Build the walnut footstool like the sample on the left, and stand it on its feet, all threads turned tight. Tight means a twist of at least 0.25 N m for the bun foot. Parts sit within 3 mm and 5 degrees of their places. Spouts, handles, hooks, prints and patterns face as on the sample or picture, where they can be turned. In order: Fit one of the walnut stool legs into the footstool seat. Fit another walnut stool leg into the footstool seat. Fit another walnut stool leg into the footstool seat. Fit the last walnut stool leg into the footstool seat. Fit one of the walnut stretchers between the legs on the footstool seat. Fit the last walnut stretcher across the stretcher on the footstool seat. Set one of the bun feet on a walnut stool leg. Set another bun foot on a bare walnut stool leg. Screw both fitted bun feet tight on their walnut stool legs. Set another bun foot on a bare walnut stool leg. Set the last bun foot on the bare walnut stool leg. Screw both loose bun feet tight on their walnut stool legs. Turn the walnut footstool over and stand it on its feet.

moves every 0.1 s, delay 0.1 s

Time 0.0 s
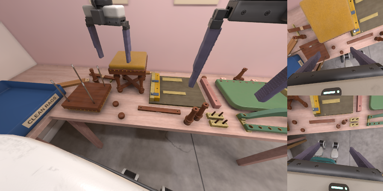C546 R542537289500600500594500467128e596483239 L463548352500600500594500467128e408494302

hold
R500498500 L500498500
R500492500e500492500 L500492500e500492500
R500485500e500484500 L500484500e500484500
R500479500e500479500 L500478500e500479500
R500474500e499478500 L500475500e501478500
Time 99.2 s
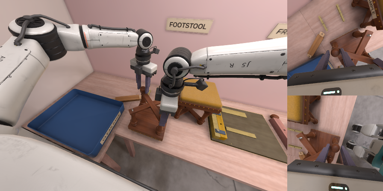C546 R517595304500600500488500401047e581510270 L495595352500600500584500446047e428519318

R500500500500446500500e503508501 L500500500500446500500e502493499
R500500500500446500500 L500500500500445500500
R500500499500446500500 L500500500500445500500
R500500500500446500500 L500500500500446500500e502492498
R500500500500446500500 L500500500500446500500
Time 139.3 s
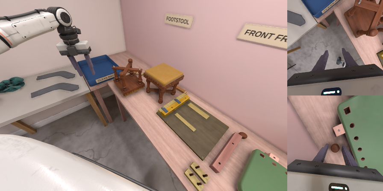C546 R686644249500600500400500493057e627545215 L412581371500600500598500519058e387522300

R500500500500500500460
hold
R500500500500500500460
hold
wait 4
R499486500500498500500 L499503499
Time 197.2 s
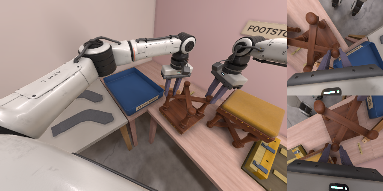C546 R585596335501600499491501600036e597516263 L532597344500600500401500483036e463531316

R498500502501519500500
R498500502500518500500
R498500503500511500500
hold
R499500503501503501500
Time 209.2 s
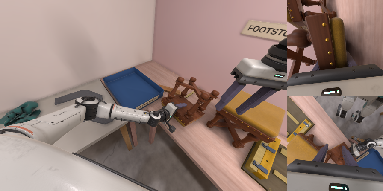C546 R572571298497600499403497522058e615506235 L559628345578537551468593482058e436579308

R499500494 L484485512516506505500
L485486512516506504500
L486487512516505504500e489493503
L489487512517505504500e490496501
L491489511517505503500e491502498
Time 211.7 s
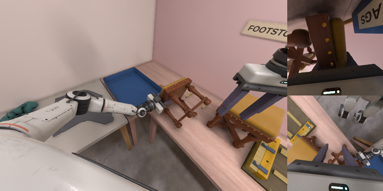C546 R572571294500600499402500522058e616505233 L546613365583501555446484583058e428573310

L502474495514501506500
L502476495514500507500
L504477495513500507500
L504478494513501507500
L503480494514501507500
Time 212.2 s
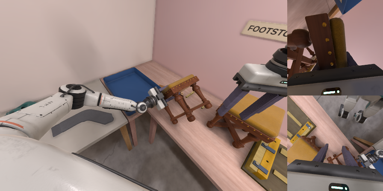C546 R572571294500600499402500522058e616505233 L547602363583501555452453574058e425567313

L503482493514500506500e502486506
L504484493514500507500e504486506
L506485492514501507500
L505487492514501507500
L505490491514500507500
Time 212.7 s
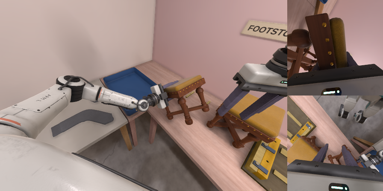C546 R572571294500600499402500522058e616505233 L550594360584500555464426556058e426559316

L506492490514500507500
L507493490514500507500
L506495490514500508500
L506498490514501508500
L506500489514501508500
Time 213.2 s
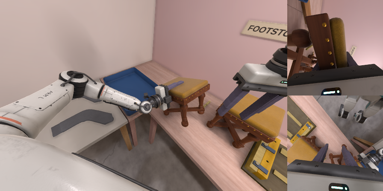C546 R572571294500600499402500522058e616505233 L553592355583500555479408532058e430556318

L506501490514500508500
L506503489515500508500
L507505489515501508500e515497501
L505505493511500506500e512497501
L502503497e506500500
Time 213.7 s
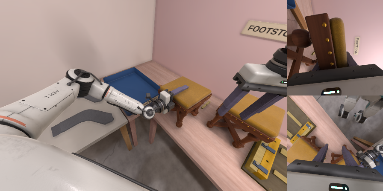C546 R572571294500600499402500522058e616505233 L556595349584500554497400505058e437554318

L500502499501500500500e501503499
L499502499
L499502500
L499502500
L500502499
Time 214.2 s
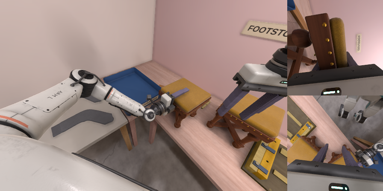C546 R572571294500600500402500522058e616505233 L557598349584500554500400500058e439556318

hold
hold
L500498500
hold
hold
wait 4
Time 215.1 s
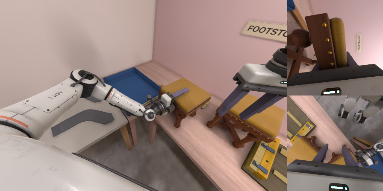C546 R572571294500600500402500522058e616505233 L557598349584500555500400500058e439556318

hold
L500500499500500500540
hold
hold
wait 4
L492502495
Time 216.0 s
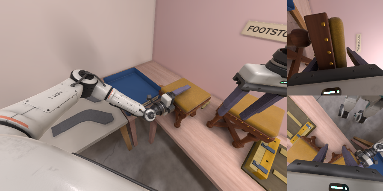C546 R572571294500600500402500522058e616505233 L557598349584500555500400500098e439556318

L482504489
L473503483
L468502479
L466500478
L465500478
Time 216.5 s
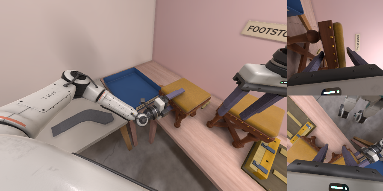C546 R572571294500600500402500522058e616505233 L545599340584500555500400500098e426556317

L465500477e472496496
L465499477
L467499479e468503490
L470500481e466508486
L475500484
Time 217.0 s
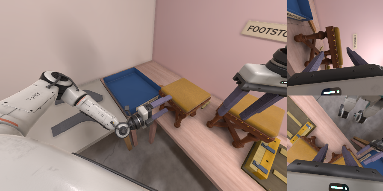C546 R572571294500600500402500522058e616505233 L527599329584500555500400500098e413556314

L482499488
L490500493
hold
hold
hold
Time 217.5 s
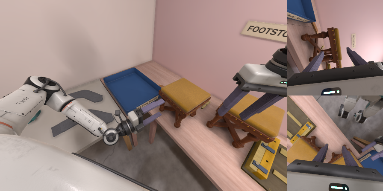C546 R572571294500600500402500522058e616505233 L519599324584500555500400500098e404557310

hold
hold
L500501500
hold
hold
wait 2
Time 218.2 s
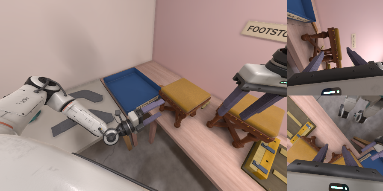C546 R572571294500600500402500522058e616505233 L519599324584500554500400500098e404557310

hold
hold
hold
hold
hold
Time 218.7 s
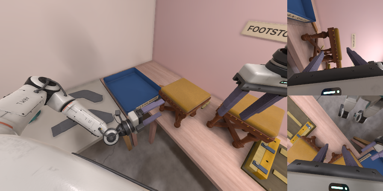C546 R572571294500600500402500522058e616505233 L519599324584500554500400500098e404557310

done
